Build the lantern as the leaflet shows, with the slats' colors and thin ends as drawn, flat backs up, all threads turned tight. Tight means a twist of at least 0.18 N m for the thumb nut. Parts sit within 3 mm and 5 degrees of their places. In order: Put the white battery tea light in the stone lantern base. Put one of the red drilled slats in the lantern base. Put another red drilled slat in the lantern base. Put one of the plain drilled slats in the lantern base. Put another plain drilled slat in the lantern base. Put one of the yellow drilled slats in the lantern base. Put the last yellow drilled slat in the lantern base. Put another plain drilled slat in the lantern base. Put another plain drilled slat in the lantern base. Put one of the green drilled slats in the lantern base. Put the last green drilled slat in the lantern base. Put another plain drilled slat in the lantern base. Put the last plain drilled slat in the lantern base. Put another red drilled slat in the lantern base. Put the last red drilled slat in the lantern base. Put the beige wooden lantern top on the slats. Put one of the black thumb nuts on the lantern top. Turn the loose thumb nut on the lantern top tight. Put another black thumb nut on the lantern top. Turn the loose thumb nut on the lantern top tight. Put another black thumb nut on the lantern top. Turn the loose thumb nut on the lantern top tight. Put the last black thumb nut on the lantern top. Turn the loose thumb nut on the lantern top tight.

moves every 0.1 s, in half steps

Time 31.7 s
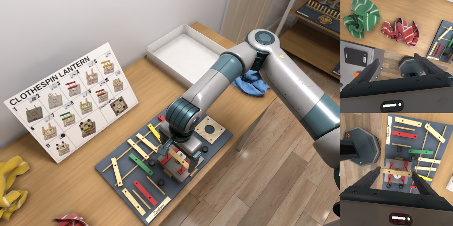C556 R513695334501600500428500570114e574624393 L433652239500600500537500593128e474597165

hold
hold
hold
R500500497
R500504497
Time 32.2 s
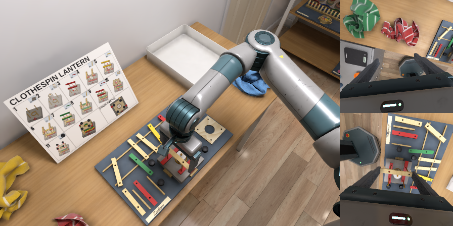C556 R513695334500600500428500570114e574624393 L433652239500600500537500593128e474597165

R500508497
R500514497
R503532497
R503548497
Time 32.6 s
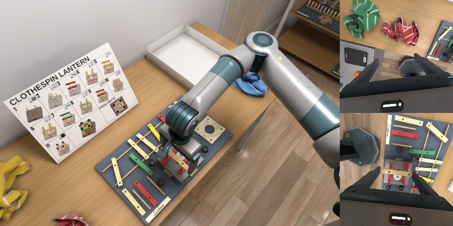C556 R513699334501600500428500570114e573625393 L433652239500600500537500593128e474597165

R502562499
R502564499
R502560499e497528500
R502552499
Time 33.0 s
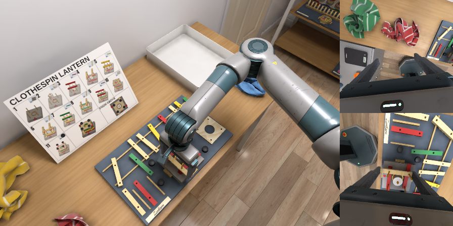C556 R513710334501600500428501570114e573631393 L433652239500600500537500593128e474597165

R502532499
R502518499
hold
hold
